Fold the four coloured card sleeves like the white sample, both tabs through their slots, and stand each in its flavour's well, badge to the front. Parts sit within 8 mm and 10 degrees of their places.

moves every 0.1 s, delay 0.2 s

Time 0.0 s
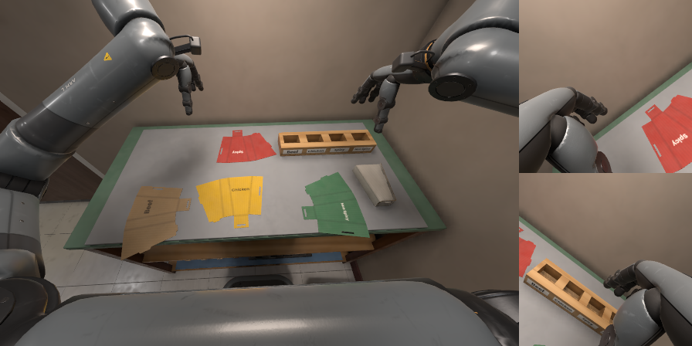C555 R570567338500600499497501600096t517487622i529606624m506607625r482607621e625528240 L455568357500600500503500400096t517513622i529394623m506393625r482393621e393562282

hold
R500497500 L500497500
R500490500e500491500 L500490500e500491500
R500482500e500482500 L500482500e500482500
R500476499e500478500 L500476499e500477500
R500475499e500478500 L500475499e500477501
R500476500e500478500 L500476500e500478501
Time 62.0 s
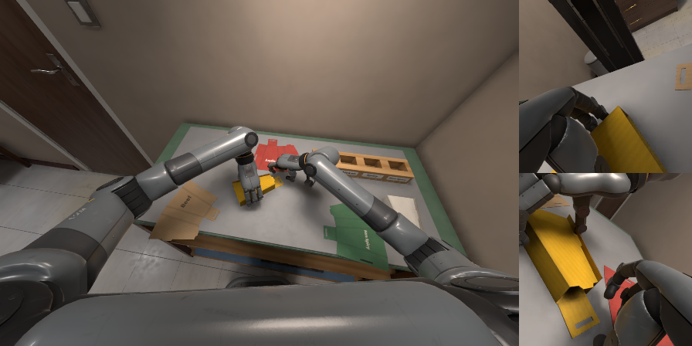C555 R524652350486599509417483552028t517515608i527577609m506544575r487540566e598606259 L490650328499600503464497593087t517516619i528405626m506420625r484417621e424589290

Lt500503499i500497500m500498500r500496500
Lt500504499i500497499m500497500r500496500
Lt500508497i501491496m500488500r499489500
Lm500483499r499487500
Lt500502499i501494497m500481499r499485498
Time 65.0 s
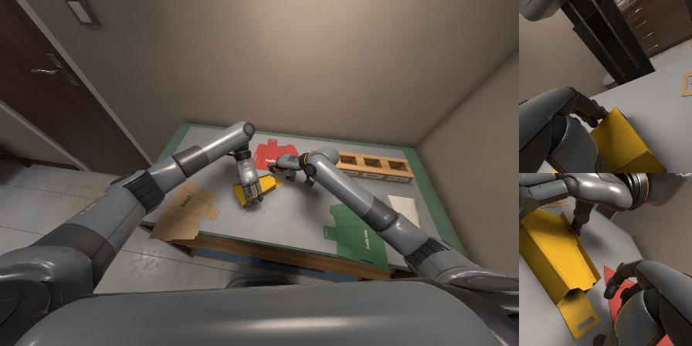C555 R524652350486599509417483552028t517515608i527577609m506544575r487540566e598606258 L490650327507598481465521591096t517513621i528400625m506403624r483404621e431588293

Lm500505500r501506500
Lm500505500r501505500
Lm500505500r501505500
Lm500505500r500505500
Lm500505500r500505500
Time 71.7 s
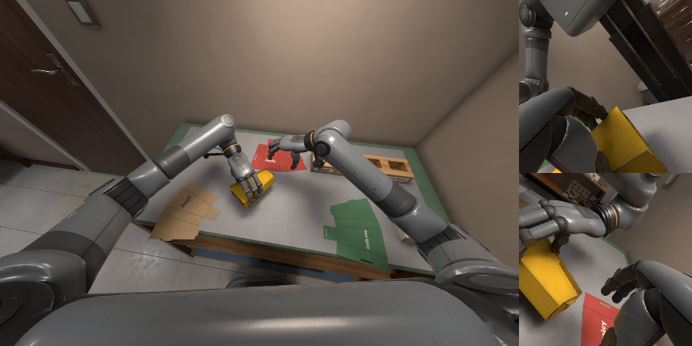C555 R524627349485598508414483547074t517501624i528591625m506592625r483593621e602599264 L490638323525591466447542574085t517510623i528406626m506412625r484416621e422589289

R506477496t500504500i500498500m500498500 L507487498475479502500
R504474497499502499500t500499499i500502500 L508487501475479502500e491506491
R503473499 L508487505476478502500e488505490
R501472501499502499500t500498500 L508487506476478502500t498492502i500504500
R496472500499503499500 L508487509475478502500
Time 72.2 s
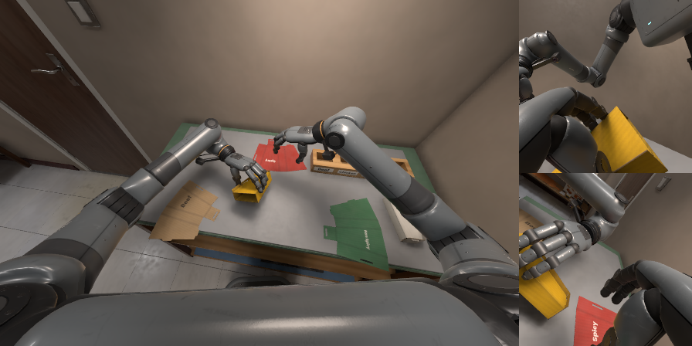C555 R527615347486599508415484550069t517504624i527589625m506591625r483591621e606595264 L495630322540570441424562522085t517510623i528406626m506412625r484416621e419593284

R492472499 L508487511475478502500
R488476497500502499500 L507488514475478503500
R482482496 L507489516475478503500
R478489494500501500500 L506491518476478502500t501490502i501502500m500511498r500501500e484501486
R478494494 L505492519476478502500
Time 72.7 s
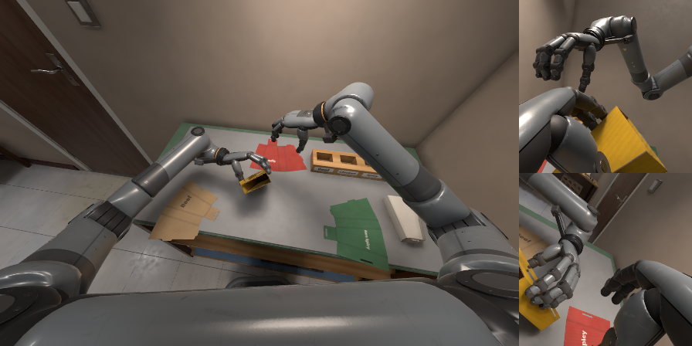C555 R523601346488599508417486553071t517503624i528590625m506591625r484591621e606591270 L500622328563543435424553462086t516512622i528406625m506413625r484416621e413597277

R479498494 L503494521476478503500
R481500494 L502496522477478503500
R483501495 L501498520479480502500
R485501495 L500499518482483502500
R487501495 L500499515486487502500
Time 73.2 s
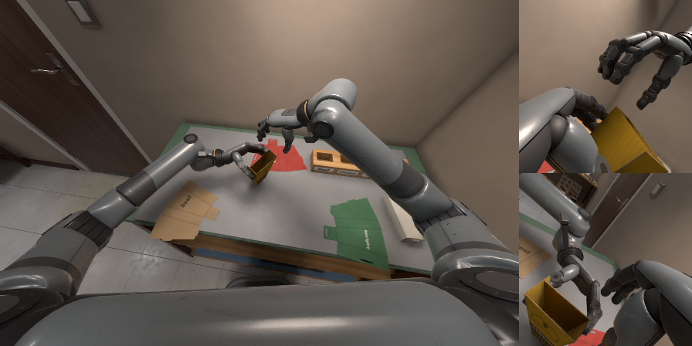C555 R511599343488599508417486554071t517503624i528590625m506591625r483591621e600592276 L503618340587519454450519415082t517509623i528407625m506414625r484417621e403595270

R489501497 L500500510490491501500e492489502
R491501498 L500500506494494500500
R494500498
R496500498
R498500499
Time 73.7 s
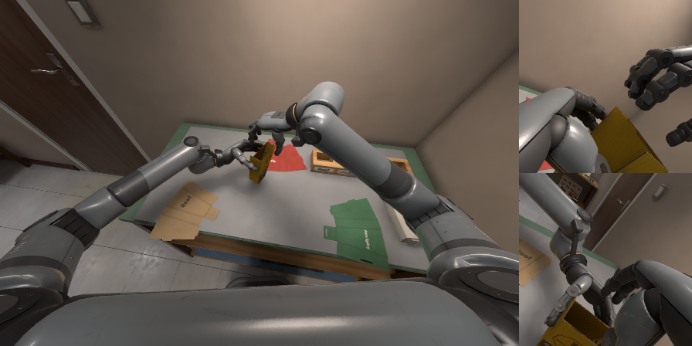C555 R506599342488599508417486554071t517503624i528590625m506591625r483591621e598593278 L503618346593513465464503407082t517509623i528407625m506414625r484417621e400592271

hold
hold
R499510501497500500500t500505500i500495500m500495500r500496500
R498520503495500501500
R498525504494500501500i500495500m500495500r500496500
R499525504494500501500t500504500i500495500m500495500r500496500
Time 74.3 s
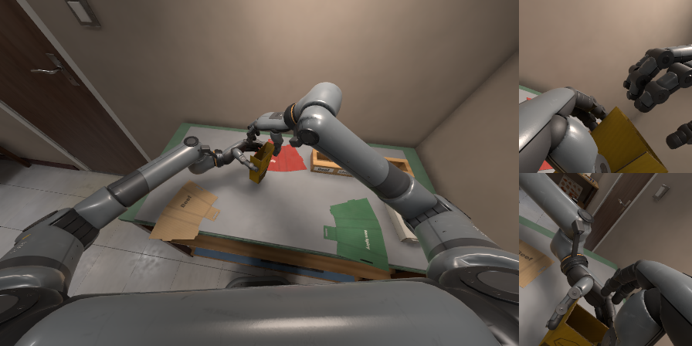C555 R505601342488599506417487554069t517504624i527589625m506590625r484590621e597593278 L503618346593513465464504407082t517509623i528407625m506414625r484417621e400592271

R499521504495500500500t500504500i500495500m500495500r500496500
R499516503496500500500t500504500i500495500m500495500r500495500
R499509501t500504500i500495500m500495500r500495500
Rt500504500i500495500m500495500r500495500
Rt500504500i500495500m500495500r500495500
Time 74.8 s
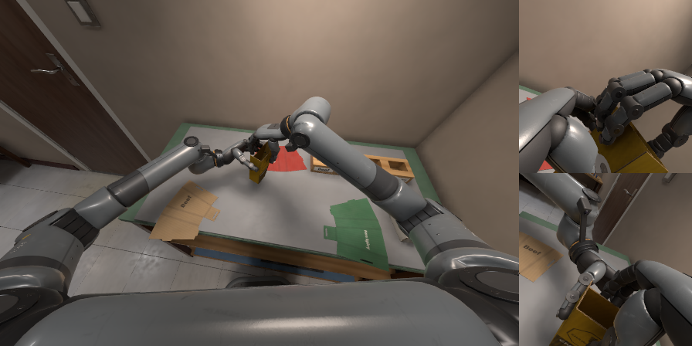C555 R504613343487599496417491555054t517511624i527581625m506581625r484583621e595596277 L503618346593513465464504407082t517509623i528407625m506414625r484417621e400592271

Rt500504500i500495500m500495500r500495500
R500500500t500504500i500495500m500495500r500495500
Rt500504500i500495500m500495500r500494500
Rt500504500i500495500m500495500r501494500
Rt500505500i500495500m500495500r501494500
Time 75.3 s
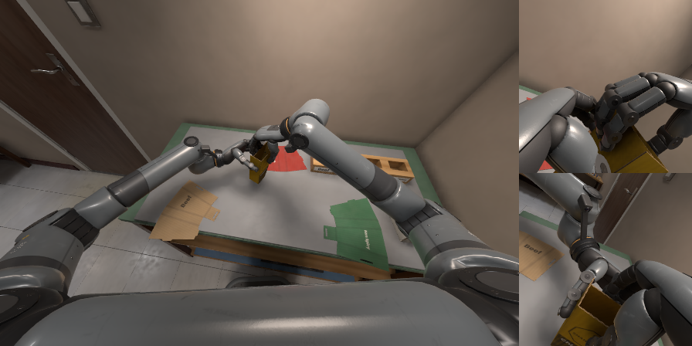C555 R504614343487599496417491555040t517516624i526573625m506573625r485575621e595596277 L503618346593513465464504407082t517509623i528407625m506414625r484417621e400592271

Rt500505500i500495500m500495500r501494500
Rt499500500i500497500m500499500r501494500
Rt500505499m500499499r500498499 Lt500497501m500505499
Rt500510498i500497499m500498499r500497499 L499500500t500501500i500499500m500499500
Rt501513498i500496499m500497499 Lr500499500
Ri500495498r500498499 Lt500501500i500498500m500498500r500498500
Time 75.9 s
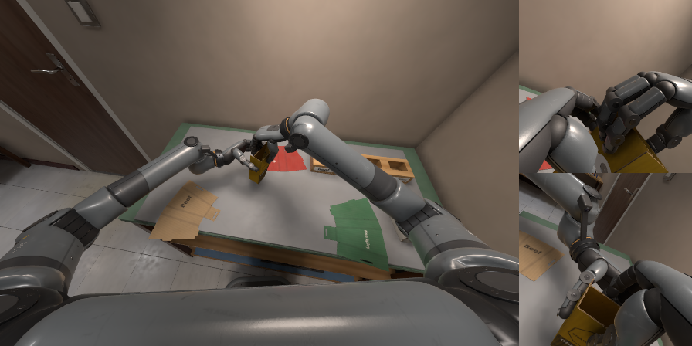C555 R504614343487599496417491555032t517519624i525567625m506568625r486567622e595596277 L503618346593513465464504407083t517510622i528407625m506414625r484417621e400592271

Rt501513498i500494498m500496499r500497499 Lt500501500i500498500m500498500r500497500
Rt501512498 Lt500502499i500497500m500497500r500496500
Rr500498499 Lt500506498i501492499m500487500r499488500
Lt500512494i501486496m500479498r498481499
Lt500514493i502485493m500479494r498481497
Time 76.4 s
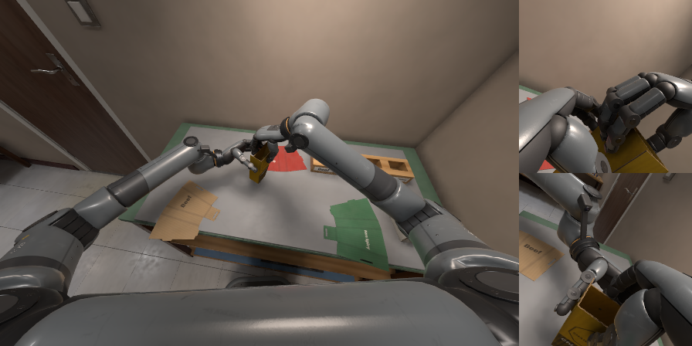C555 R504614343487599496417492555030t517521624i525567624m506567625r486567621e595596277 L502618346593513465464504407090t517513622i528403625m506410625r484413621e400592270

Lt500512492i502482489m500484492r498476491
Lt500513489i502484489m500483488r498478488
Li502486489m500484488r498481487
Rr500499500 Li501491492m500488491r499489491
hold
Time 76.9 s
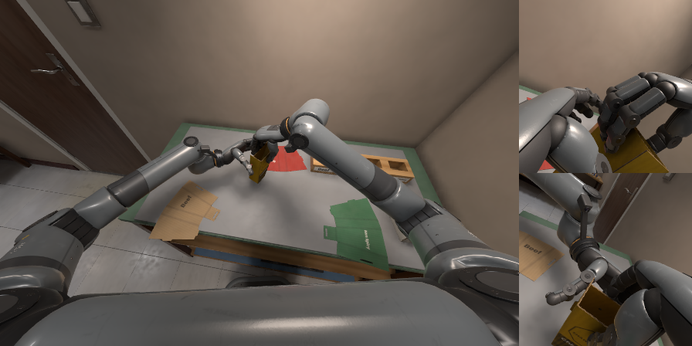C555 R504614343487599496417492555030t517521624i525567624m506567625r486567621e595596277 L503618346593513465464504407096t516532611i531380614m506381616r481380613e400592270

hold
hold
hold
L499500501
L493499503
L486497505e499503495
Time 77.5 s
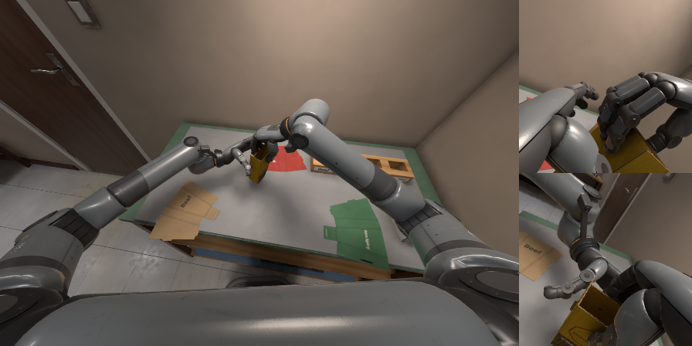C555 R504614343487599496417492555030t517521624i525567624m506567625r486568621e595596277 L503618346593513465464504407096t517536606i532371606m506369607r480369604e400592270

R504497499 L476496508500501501500e497503493
R510493498 L467496510501501502500e495498496
R518489496 L463497507507505506500e492491500
R525485495500501500500 L464500499515511512500e491486503
R535483496500505500500e519496483 L471501493520515516500e491484505
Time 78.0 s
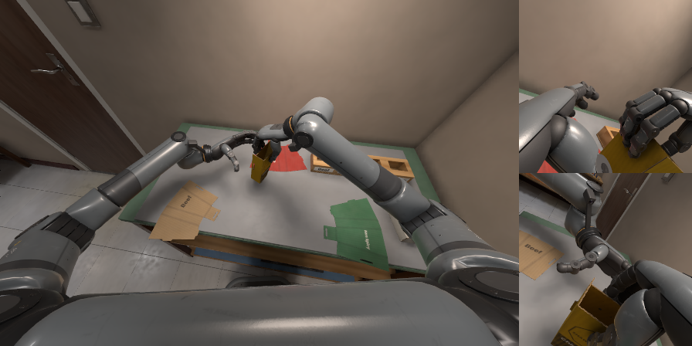C555 R507612343487599496417491555030t517521624i525567624m506567625r486568621e596595276 L490617350592517464462504407096t517536606i532371606m506369607r480369604e398592268

R546484497500511499500 L477503488521516517500e491484504
R554488500501517498500 L481505485522517518500
R557493503501522498500 L482505484522517518500
R558496505501525498500 L482505484522517518500
R558496506501526498500 L482506485522516518500
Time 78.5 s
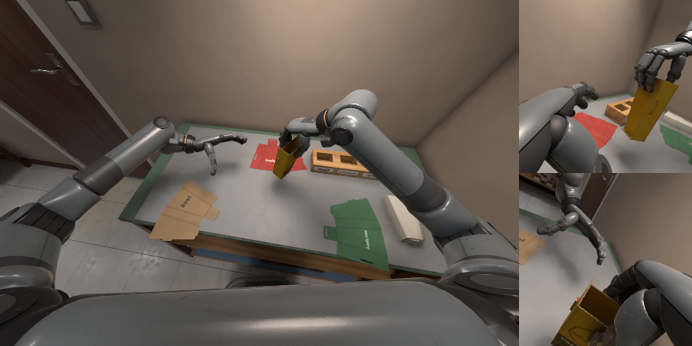C555 R533604342488599500433492574030t517521624i525567624m506567625r486568621e610592262 L474620343565562455431522430096t517536606i532371606m506369607r480369604e392582270

R560496506502527497500 L482506484522516519500
R559497506502526497500 L482506483522516518500
R559497506502526497500 L483507483521516518500e486480490
R560497506501527497500 L483508483521516518500
R557497506502526497500 L485506485519514515500
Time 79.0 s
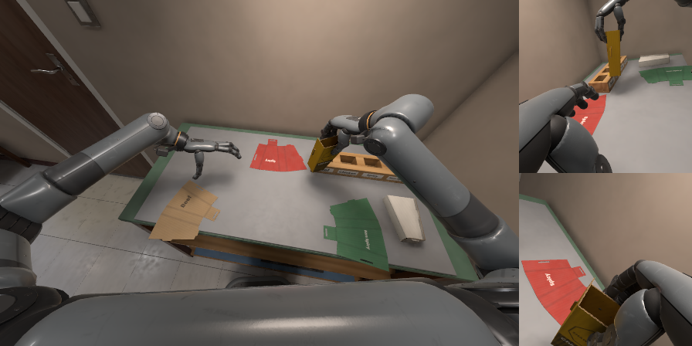C555 R562602345494600507470491595030t517521624i525567624m506567625r486568621e616590248 L464624336531591472410518460096t517536606i532371606m506369607r480369604e386575266

R556498507503525497500 L487506487516512513500
R546501508506520498500 L490505490512510511500
R534504510511515498500 L492503493508507508500
R520507510513509497500 L495502496505504504500
R509507508511504497500
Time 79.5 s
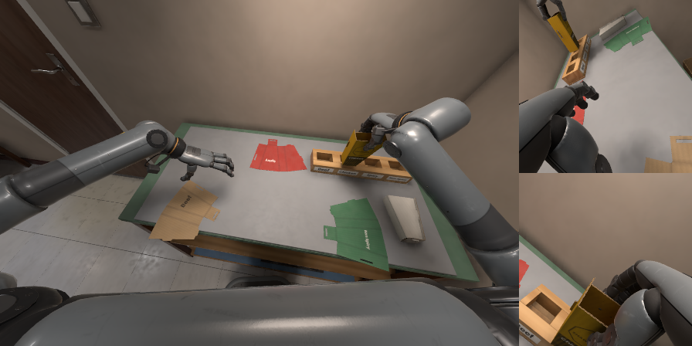C555 R591601349502599516511484598030t517521624i525567624m506567625r486568621e618590239 L456628330502600497401502486096t517536606i532371606m506369607r480369604e380567260

R503505505507501498500
hold
R500501500501500500500
hold
hold
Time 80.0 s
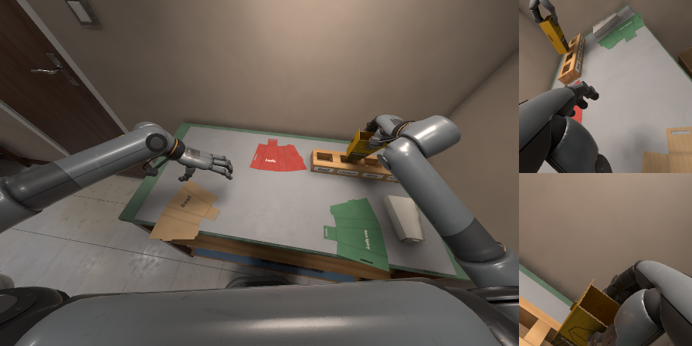C555 R595603352506596529516470594030t517521624i525567624m506567625r486568621e615595234 L456628329500600500401500488096t517536606i532371606m506369607r480369604e380566259

R499505501500499500500
R499514502501496500500
R499519500502496500500
R500519497503498500500
R500514494
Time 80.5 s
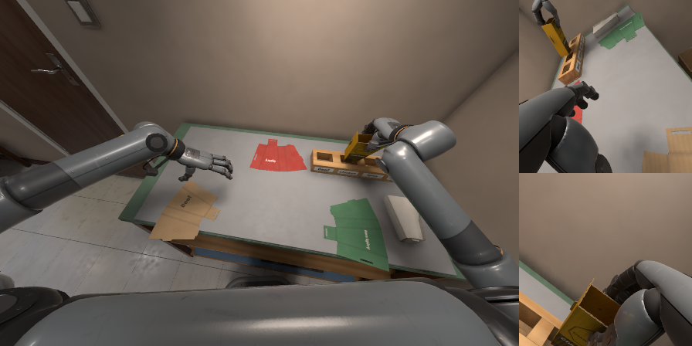C555 R594607352505595530513469594030t517521624i525567624m506567625r486568621e614596233 L456628329500600500401500488096t517536606i532371606m506369607r480369604e380566259

R499506493
R499503499498500500500
R501503508493500501500
R502505516488500502500
R503507521485500503500t499512497
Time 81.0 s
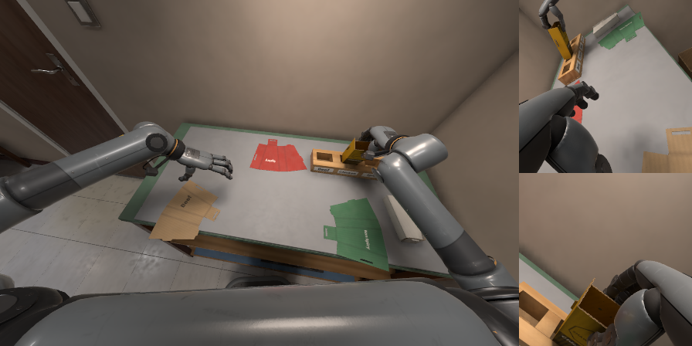C555 R594613352505596529512471595030t517521624i525567624m506567625r486568621e613597231 L456628330500600500401500488096t517536606i532371606m506369607r480369604e380566259

R503507522485500503500
R503507520485500502500
R502506514489500501500
R501505508494500501500
R501504503
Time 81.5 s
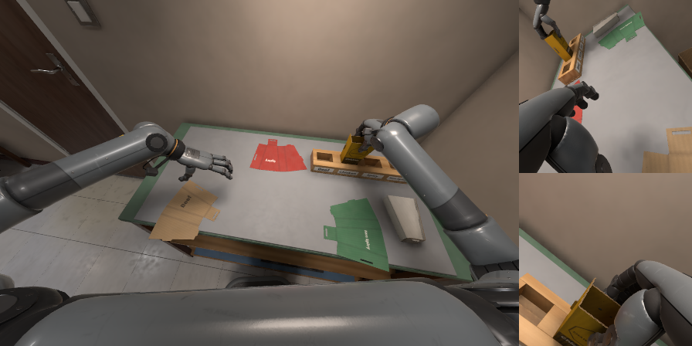C555 R596616360501600505513495599029t517521623i525567624m506567625r486568621e615592247 L456628329500600500401500488096t517536606i532371606m506369607r480369604e380566259

R500501501499500500500
hold
hold
Rt501512498i500495499
Rt500506500i500498500m500498500r500499500
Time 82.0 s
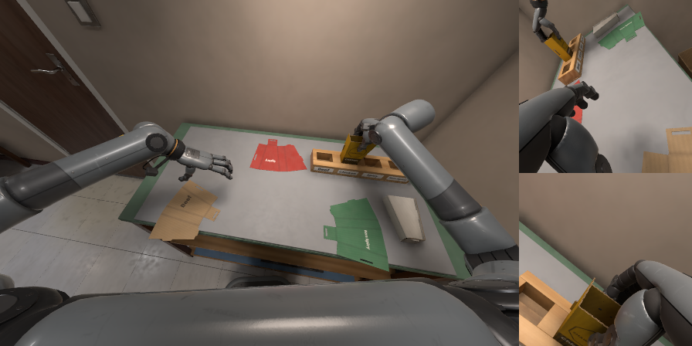C555 R596618362500600501513499599029t516521623i525566624m506567625r486568621e614591252 L455628329500600500401500488096t517536606i532371606m506369607r480369604e380566259

Rt500499500i500501500m500501500r500501500
hold
Rt500499500i500501500m500502500r500502500
Rt500498500i500502500m500502500r500503500
Rt500497500i500504500m500503500r500504500
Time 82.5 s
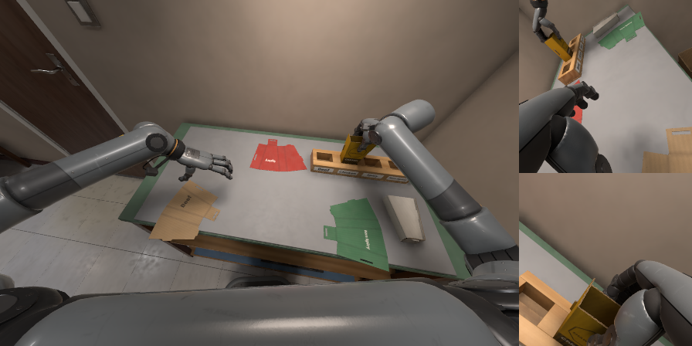C555 R596618362500600501513499599033t516519624i525568624m506569625r485569621e615591252 L456628329500600500401500488096t517536606i532371606m506369607r480369604e380566259

Rt500492500i501511500m500511500r499510500
Rt500488500i501515500m500514500r499514500
Rt500491500i501513500m500513500r499512500
Rt500496500
hold
